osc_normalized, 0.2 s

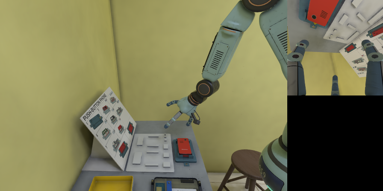R 390 -248 150, 51 -39 -77, 86 11 50, 142, tips 0 -82 147, 71 41 146, -71 41 147. Base. Camera 449 570 573, 11 -93 -34, -99 -9 -6

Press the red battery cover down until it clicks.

[0.042, -0.040, 0.095, -0.077, -0.111, 0.001, -1.00, 0.000, 0.000, 0.000, 0.000, 0.000, 0.000, 0.000, 0.000, 0.000, 0.000, 0.000, 0.000]
